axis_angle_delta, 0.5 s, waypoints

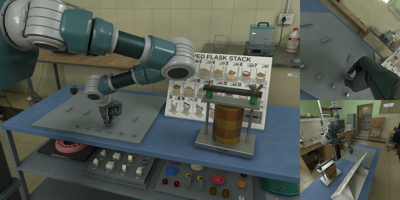R 368 -128 881, 0 0 -100, 100 2 0, 6, tips 15 32 125, 15 60 126, 7 45 63, -10 42 57, -22 41 51. Base. Camera -450 -585 1397, 86 29 -41, 31 -95 -2

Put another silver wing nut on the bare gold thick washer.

position: 0.0 0.0 0.7; rotation: -0.56 0.83 -0.03 0.2; gripper: 0.0; thumb: 0.0 0.7 -0.2; index: 0.1 -0.7 -0.2; middle: 0.0 0.0 0.3; ring: 0.0 0.0 0.2; little: 0.1 -0.1 0.1
base: 0.0 0.0 0.1
